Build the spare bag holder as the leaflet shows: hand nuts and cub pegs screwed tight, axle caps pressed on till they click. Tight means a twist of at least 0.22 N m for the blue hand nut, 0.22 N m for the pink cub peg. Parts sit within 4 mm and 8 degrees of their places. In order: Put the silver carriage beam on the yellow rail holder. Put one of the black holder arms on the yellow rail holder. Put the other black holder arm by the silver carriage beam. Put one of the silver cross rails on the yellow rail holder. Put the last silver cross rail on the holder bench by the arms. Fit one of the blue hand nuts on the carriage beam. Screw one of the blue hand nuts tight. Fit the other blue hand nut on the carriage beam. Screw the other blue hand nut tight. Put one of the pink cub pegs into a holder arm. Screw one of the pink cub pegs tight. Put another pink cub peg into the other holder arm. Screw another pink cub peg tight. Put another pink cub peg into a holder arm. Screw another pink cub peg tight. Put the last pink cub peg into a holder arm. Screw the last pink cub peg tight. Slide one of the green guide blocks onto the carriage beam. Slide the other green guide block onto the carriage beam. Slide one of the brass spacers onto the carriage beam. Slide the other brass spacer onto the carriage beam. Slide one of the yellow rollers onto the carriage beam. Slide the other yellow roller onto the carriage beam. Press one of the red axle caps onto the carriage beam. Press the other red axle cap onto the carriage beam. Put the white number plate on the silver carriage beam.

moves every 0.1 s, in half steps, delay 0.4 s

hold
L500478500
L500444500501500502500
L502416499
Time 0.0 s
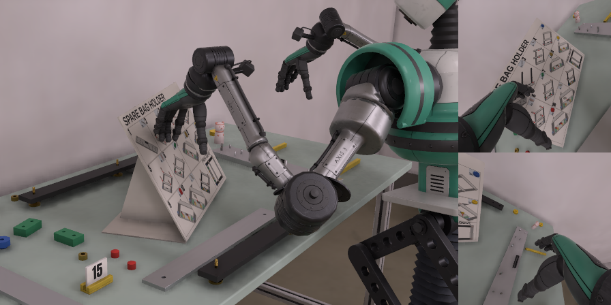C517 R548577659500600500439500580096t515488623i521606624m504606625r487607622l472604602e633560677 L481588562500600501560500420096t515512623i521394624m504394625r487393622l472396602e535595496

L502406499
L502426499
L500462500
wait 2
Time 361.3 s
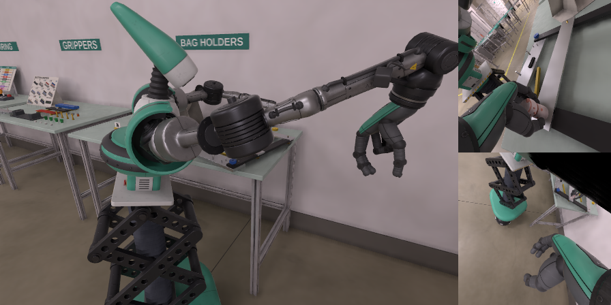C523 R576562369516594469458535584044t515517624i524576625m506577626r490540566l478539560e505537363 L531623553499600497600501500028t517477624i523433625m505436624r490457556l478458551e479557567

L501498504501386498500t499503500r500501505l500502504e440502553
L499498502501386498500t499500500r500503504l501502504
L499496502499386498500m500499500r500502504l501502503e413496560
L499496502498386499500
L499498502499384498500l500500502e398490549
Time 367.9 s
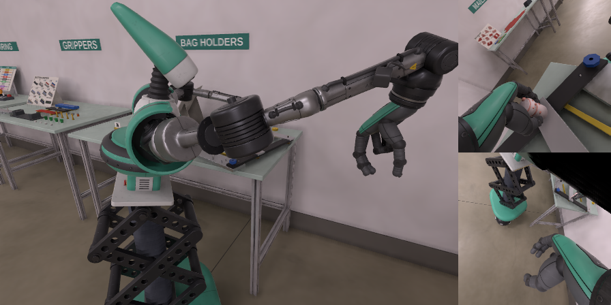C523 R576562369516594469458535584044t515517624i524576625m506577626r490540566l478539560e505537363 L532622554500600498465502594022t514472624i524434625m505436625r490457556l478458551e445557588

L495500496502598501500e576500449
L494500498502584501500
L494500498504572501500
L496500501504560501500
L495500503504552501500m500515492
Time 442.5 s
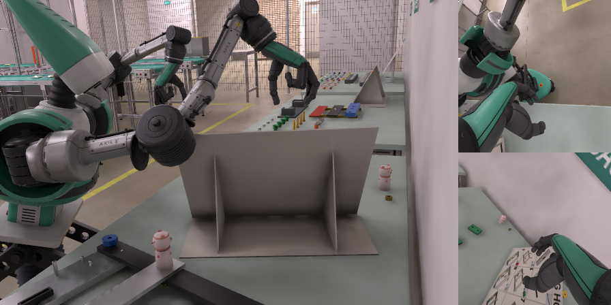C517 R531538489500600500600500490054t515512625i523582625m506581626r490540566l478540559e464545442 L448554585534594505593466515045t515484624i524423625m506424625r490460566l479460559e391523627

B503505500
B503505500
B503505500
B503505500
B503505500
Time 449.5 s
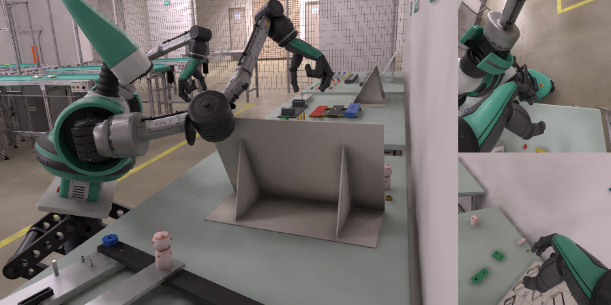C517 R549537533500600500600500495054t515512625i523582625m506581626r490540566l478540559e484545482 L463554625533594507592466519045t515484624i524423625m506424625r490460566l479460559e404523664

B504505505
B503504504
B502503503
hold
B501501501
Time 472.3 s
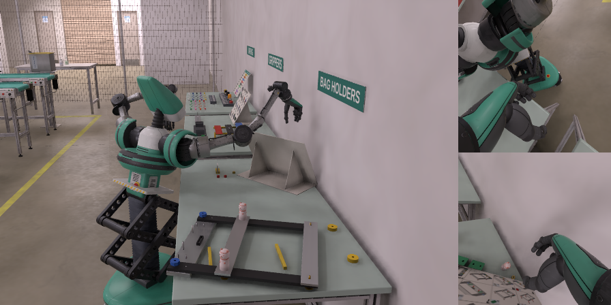C518 R585626794501600500582499557054t515512625i523582625m506581626r490540566l478540559e517635742 L411650863510593534527464589062t515489624i521412625m504412625r488411622l472413609e334616864

L592518472467426486500t501487498i500507499m500503499e520522514
L592520472470426483500t500499500i500501500m500501500
L589520472476424484500t501492499i500505500m500504500
L589520469487424488500t500506501i500498501m500501501
L587518466495428491500e522468486
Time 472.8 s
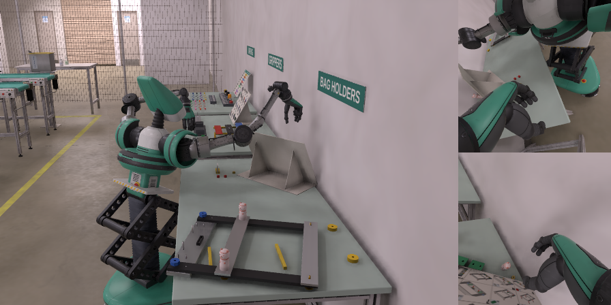C518 R585626794501600500582499557054t515512625i523582625m506581626r490540566l478540559e517635742 L435655854493599514466484593045t515483624i521423625m504422625r488422622l472421609e350616869

L571514472500444494500e526460481
L545508483500462497500e520468483
L520504493500480497500
hold
L500500500
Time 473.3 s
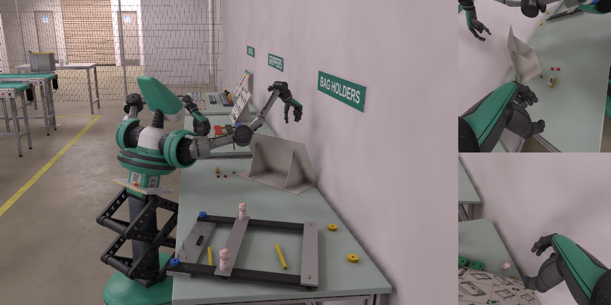C518 R585626794501600500582499557054t515512625i523582625m506581626r490540566l478540559e517635742 L457661845498600498416500554042t515481624i521425626m504424626r488423622l472421609e354616870

L500500500
hold
hold
hold
L500500500
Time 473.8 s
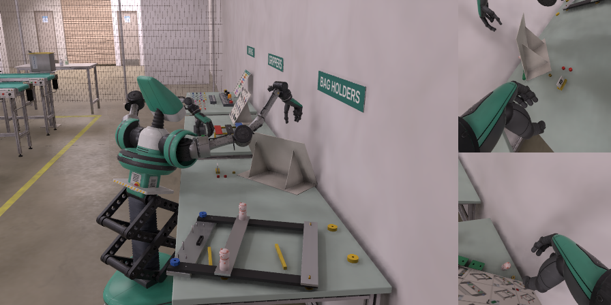C518 R585626794501600500582499557054t515512625i523582625m506581626r490540566l478540559e517635742 L461662844500600498410500543043t515483624i521424626m504424626r488423622l472421609e357612867

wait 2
B500499497
B499495490
L500498500501500502500 B496490478
B494485466
B492481454
B490477444
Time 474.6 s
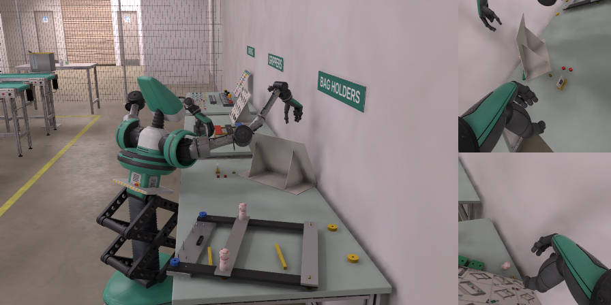C518 R585626792501600500583500556054t515512625i523582625m506581626r490540566l478540559e517635740 L463662843500600498410501545044t515483624i521424626m504424626r488423622l472421609e359612867

B488474435
B487471428
B486468423
B485466419
B484466416
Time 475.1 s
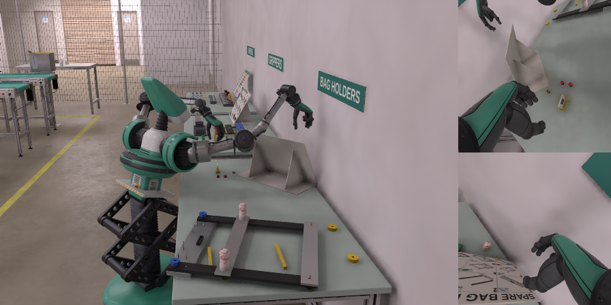C518 R593626754501600500590500544054t515512625i523582625m506581626r490540566l478540559e518635718 L480662823499600499418500557044t515483624i521424626m504424626r488423622l472421609e377612863

B484466416
B484467418
B485468422
B487470427
L498500501 B489473435
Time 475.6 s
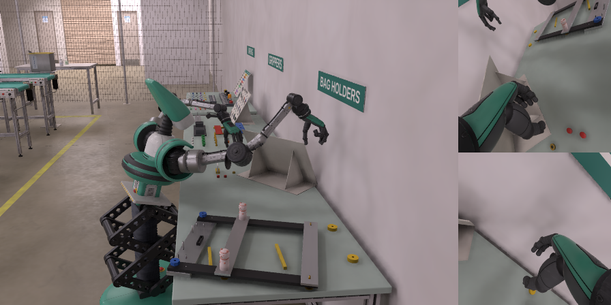C518 R593626680500600500599500517054t515512625i523582625m506581626r490540566l478540559e511635667 L503662778498600499437499578044t515483624i521424626m504424626r488423622l472421609e414612845

B490477444
B491481454
B494485465
B496490477
B499496489
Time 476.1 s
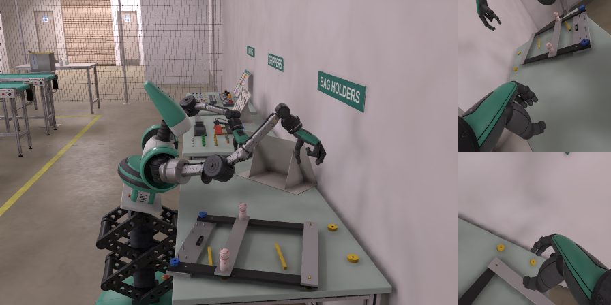C518 R574626615500600500600500491054t515512625i523582625m506581626r490540566l478540559e490635622 L511662732498600500459499591044t515483624i521424626m504424626r488423622l472421609e444612819

hold
hold
hold
hold
hold
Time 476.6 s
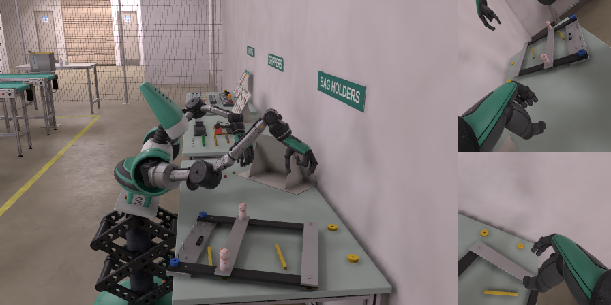C518 R563626593501600500598499482054t515512625i523582625m506581626r490540566l478540559e478635605 L512662716498600500467499595044t515483624i521424626m504424626r488423622l472421609e455612807

hold
hold
hold
hold
hold
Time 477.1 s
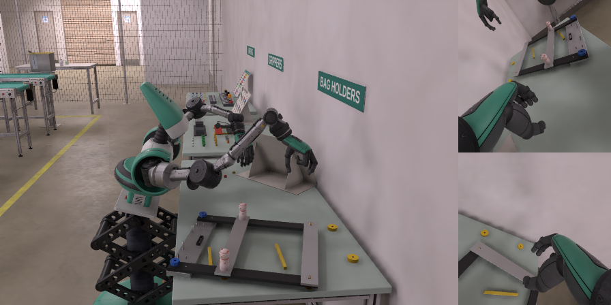C518 R563626594500600500598499482054t515512625i523582625m506581626r490540566l478540559e478635605 L512662716498600500467500595044t515483624i521424626m504424626r488423622l472421609e455612807

L500478500
L502454502500498500500
L507422509500490500500e496496500
L514404519500480500500e498500502
L529404539500462500500e490492503
L544420556500448500500e486488503
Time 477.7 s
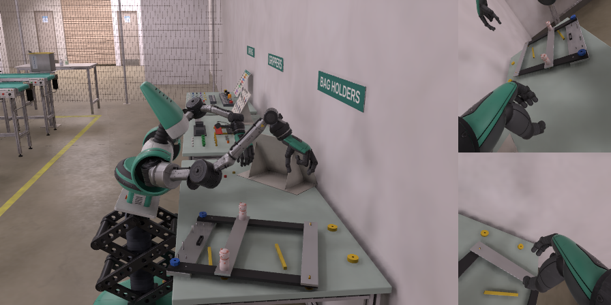C518 R563626594500600500598500482054t515512625i523582625m506581626r490540566l478540559e478635605 L512659716498600500467500594044t515483624i521424626m504424626r488423622l472421609e454611806

L551448566500436500500e485494507
L556472571500430500500e489498507
L558490573502428500500e494500505
L560498573502428500500e498500502
L558502573502426500500e500496496
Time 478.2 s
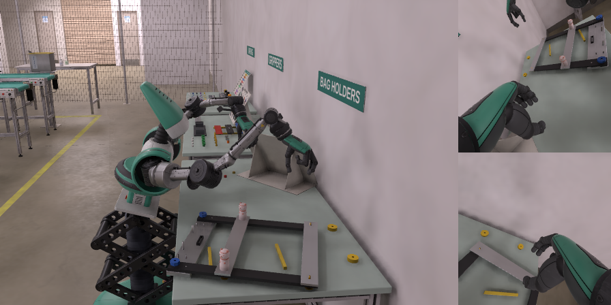C518 R563626594501600500598499482054t515512625i523582625m506581626r490540566l478540559e478635605 L518640723499600500446499584044t515483624i521424626m504424626r488423622l472421609e452610807

L558502573502426498500e509498491
L558502573502428498500
L558504573502428500500
L560502573502428500500
L558502573502428500500
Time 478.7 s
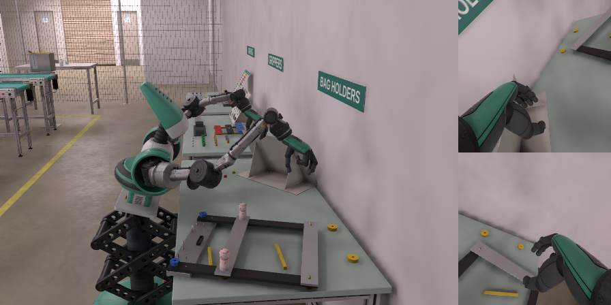C518 R563626594500600500598499482054t515512625i523582625m506581626r490540566l478540559e478635605 L533636741498600499407498536044t515483624i521424626m504424626r488423622l472421609e451610808

L553502567502436498500e526486458
L544502556502444498500e526488458
L533502543502458498500e523492464
L524502530502470500500
L514500519502482500500
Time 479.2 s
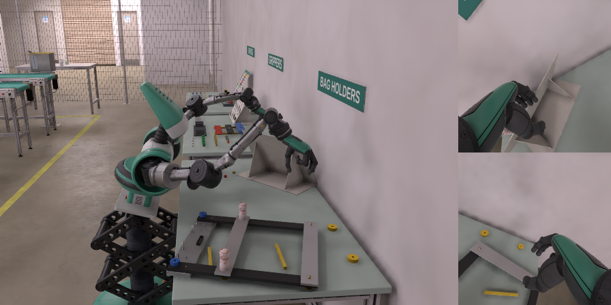C518 R563626594501600500598499482054t515512625i523582625m506581626r490540566l478540559e478635605 L548636760497600499404497473044t515483624i521424626m504424626r488423622l472421609e456608801

L509500511502488500500
L503500506
hold
L500500502
hold
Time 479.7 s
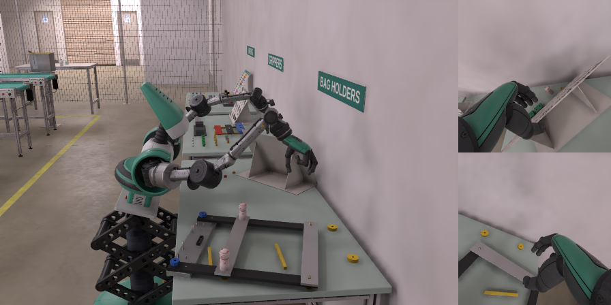C518 R563626594500600500598499482054t515512625i523582625m506581626r490540566l478540559e479635605 L556637770498600499418497442044t515483624i521424626m504424626r488423622l472421609e461606793

hold
hold
L498514500t500498500i500502500m500501500r500502500l500502500
L498530500500500498500t500493499i500504499m500502499
L500544500t500498500i500502500m500501500
L500546500i501500500
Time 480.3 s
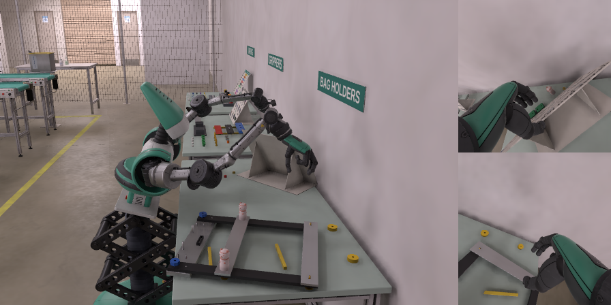C518 R563626594500600500598500482054t515512625i523582625m506581626r490540566l478540559e479635605 L557637770498600499420498440044t515483624i521424626m504424626r488423622l472421609e462606793

L500538500i500499500
L500526500i500499500
L498514500
L498508500t500501500
hold
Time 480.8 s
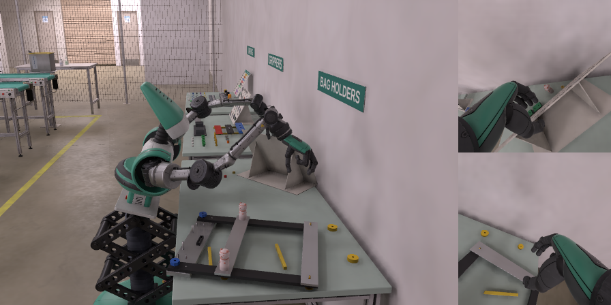C518 R563626594500600500598500482054t515512625i523582625m506581626r490540566l478540559e479635605 L557646770499600499420499440039t515480624i521426625m504425625r488425622l472423609e462609796

hold
hold
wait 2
L498498502
hold
hold
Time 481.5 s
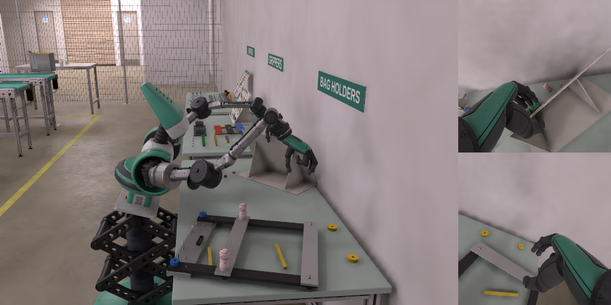C518 R563626594500600500598499482054t515512625i523582625m506581626r490540566l478540559e479635605 L557649770499600499420499440040t515481624i521426625m504425626r488425622l472423609e462610797

hold
Lt500495500i500505500m500506500r500505500l500505500
hold
Li500505500m500506500r500505500l500505500
Lt500496500i500505500m500506500r500505500l500505500
Li500505500m500506500r500505500l500505500
Lt500497500i500505500m500506500r500505500l500505500
Lt500496500i500506500m500506500r500505500l501505500
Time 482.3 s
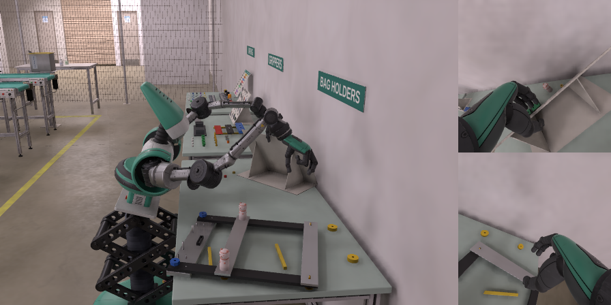C518 R563626594500600500598500482054t515512625i523582625m506581626r490540566l478540559e479635605 L557649771499600499420499440031t515477624i521430625m504430626r488429622l472427609e462610797

Li500506500m500506500r500505500l501505500
Lt500496500i500506500m500506500r500505500l500505500
Lt500496500i500506500m500506500r500506500l500505500
Lt500496500i500506500m500506500r500506500l500505500
Lt500496500i500501499m500505499r500506500l500505500
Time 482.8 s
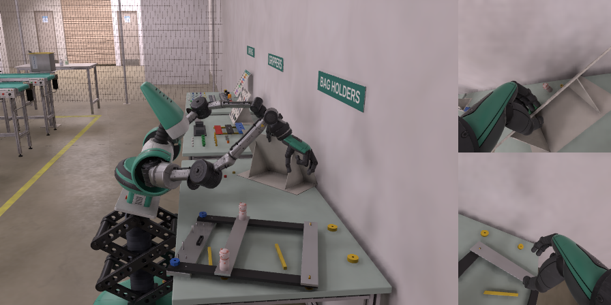C518 R563626594500600500598499482054t515512625i523582625m506581626r490540566l478540559e479635605 L557649771499600499420499440018t515472624i521438626m504440626r488437622l472435609e462610797

Lt500494498i500505498m500503498r500507500l500507500
Lt502479492i499512495m500506496r500507500l500507500
Lt504467485i499519492m500510494
Lt504466483i499521490m501513493
Lt503469485r501506497
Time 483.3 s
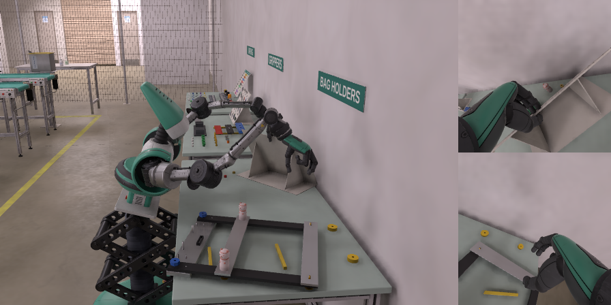C518 R563626594500600500598499482054t515512625i523582625m506581626r490540566l478540559e479635605 L557649771499600500420499440008t515468624i521444625m504446626r488447622l472444609e462610797

Lt502470485i497521490
hold
hold
L498500500
L498496498
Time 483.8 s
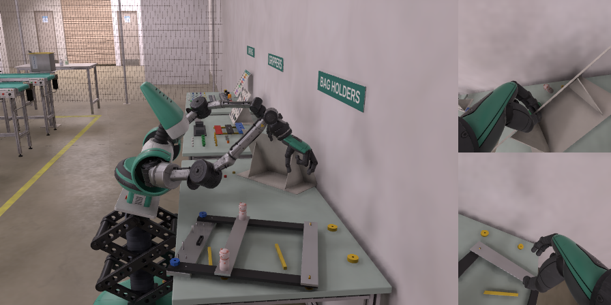C518 R563626594500600500598499482054t515512625i523582625m506581626r490540566l478540559e479635605 L557648771500600501420501440001t517462622i520446625m505446625r488451622l472449609e461610797

L496490496
L496486496t501471486m500513493r501506497
L496482498e499490492
L496478498
L496476498
L496478498
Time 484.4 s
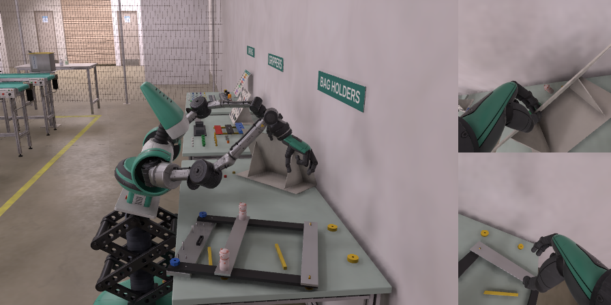C518 R563626594500600500598500482054t515512625i523582625m506581626r490540566l478540559e479635605 L557647770500600501420501440001t517462622i521446625m505446625r488452622l472449609e461609797

L498482498t500472486m500510495r500502499
L498484500
hold
L498492500
hold
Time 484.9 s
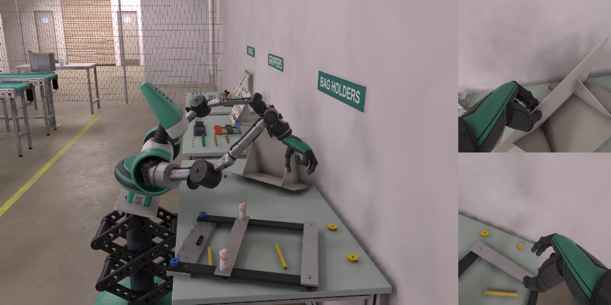C518 R563626594500600500598500482054t515512625i523582625m506581626r490540566l478540559e478635605 L556642770499600500420499440000t518461622i521447625m505449624r488454621l472449609e461607795

hold
hold
L500490500
L500484500
L498474500t499473486i498521489m499508495
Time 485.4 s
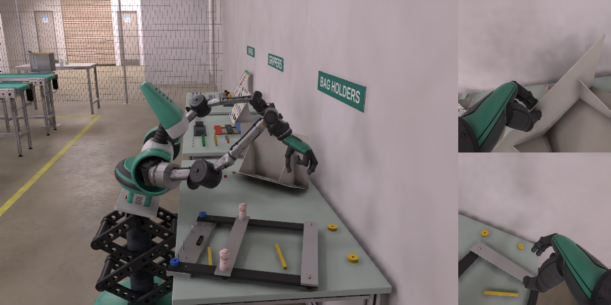C518 R563626594500600500598500482054t515512625i523582625m506581626r490540566l478540559e478635605 L556641769499600500420499440000t517460622i521447625m505450624r488454621l472449609e461607795

L498466500
L498452500
L498444498500502500500
L493436487498512500500
L486438479500522500500e489482489
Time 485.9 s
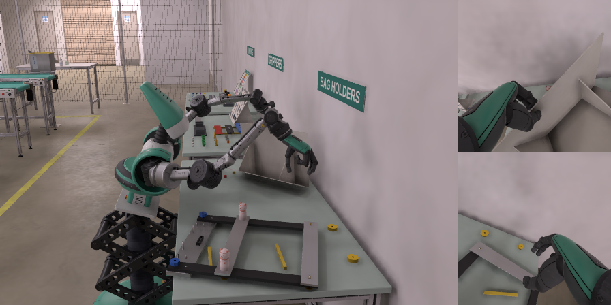C518 R563626594500600500598500482054t515512625i523582625m506581626r490540566l478540559e478635605 L556637770499600500420499440000t517460622i521447625m504450624r488453621l472449609e461606794

L479452468500534500500t499474487e482484503
L475470460500542500500
L474484456498548500500
L474488456498550500500
L474492456500548500500
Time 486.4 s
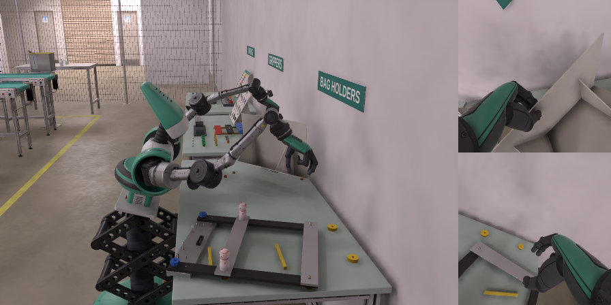C518 R563626594500600500598500482054t515512625i523582625m506581626r490540566l478540559e478635605 L554623766499600500412499452000t517460622i521446625m503450624r488454621l472449609e460602791

L474494456500548500500
L472496454500548500500e493508517
L472496456498548500500t498474487r501503498e495508516
L474498456498548502500e499510512
L474498456498548502500
